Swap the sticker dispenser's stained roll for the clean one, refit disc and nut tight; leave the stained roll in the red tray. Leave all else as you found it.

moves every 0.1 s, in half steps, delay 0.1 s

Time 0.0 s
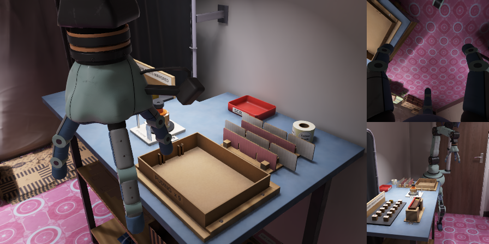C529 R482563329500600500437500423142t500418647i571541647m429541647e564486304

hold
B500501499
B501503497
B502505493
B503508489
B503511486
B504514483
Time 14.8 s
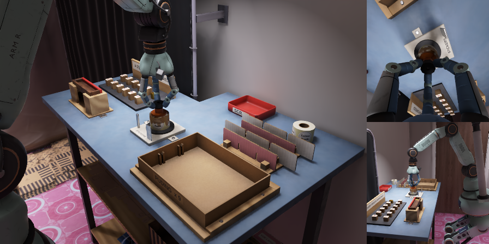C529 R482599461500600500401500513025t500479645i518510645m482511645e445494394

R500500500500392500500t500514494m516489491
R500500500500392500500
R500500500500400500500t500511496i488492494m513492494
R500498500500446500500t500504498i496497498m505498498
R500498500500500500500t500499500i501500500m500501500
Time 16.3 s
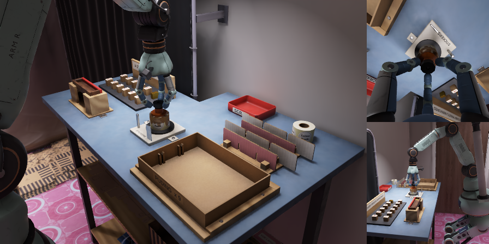C529 R482598461500600501430500571036t500474646i522513646m477513646e445493394

R500500500500610500500
R500500500500608500500
R500500500500606500500
R500500500499606502500
R500500500499606502500
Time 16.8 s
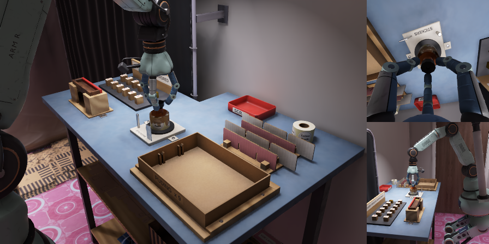C529 R482598461500600501525499597038t500473647i523514647m476514647e445493394

R500502500500608500500
R500500500500610500500
R500500500500610500500
R500500500500608500500
R500500500500608500500
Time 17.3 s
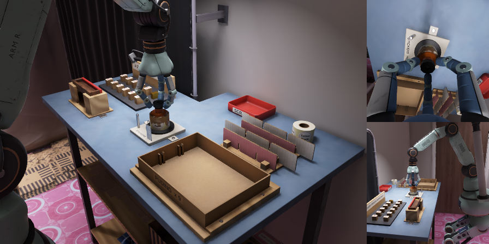C529 R482599461500600500598500519038t500473647i523514647m476514647e445494394

R500500500500608500500
R500500500499608502500
R500500500499608502500
R500500500500608500500
R500500500498606499500
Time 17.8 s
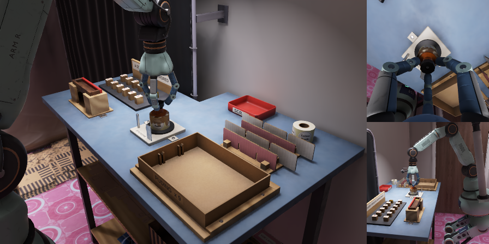C529 R482599461500600500567501426038t500473647i523514647m476514647e445494394

R500500500498610499500t500506500i496497500m504497500
R500500500500610500500
R500500500500600500500t500506500i495497500m504497500
R500500500500562500500t500501500i495498500m505498500
R500500500500520500500t500505498i495498498m505497498
